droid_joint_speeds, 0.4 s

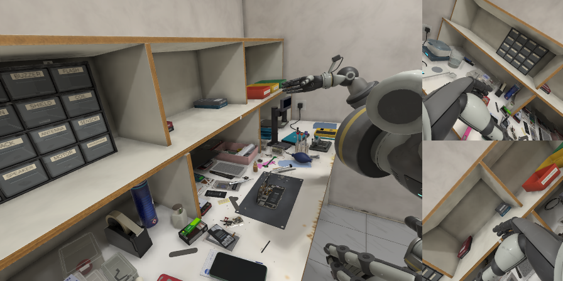R joints -29 18 128 128 116 -57 81, 272 -517 1187, 97 24 -6, 23 -97 -9, 81, tips 13 -10 103, 18 89 104, 3 90 105, -11 90 102, -24 88 86. L joints 78 51 2 144 86 -75 103, 542 111 1117, -1 -95 -32, -99 -3 13, 81, tips 13 10 103, 18 -89 104, 3 -89 105, -11 -90 102, -24 -88 86. Torso joints 99. Camera 721 241 1316, -11 -92 -37, -98 17 -12

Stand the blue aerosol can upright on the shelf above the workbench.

[-0.26, 0.02, -0.19, 0.18, -0.52, 0.70, 1.08, 0.00, 0.000, 0.000, 0.000, 0.000, 0.000, 0.000, 0.000, 0.000, 0.000, 0.000, 0.000, 0.000, 0.000, 0.000, 0.000, 0.00, 0.00, 0.00, 0.00, 0.00, 0.00, 0.00, 0.00, 0.000, 0.000, 0.000, 0.000, 0.000, 0.000, 0.000, 0.000, 0.000, 0.000, 0.000, 0.000, 0.000, 0.000, 0.000, 0.000]
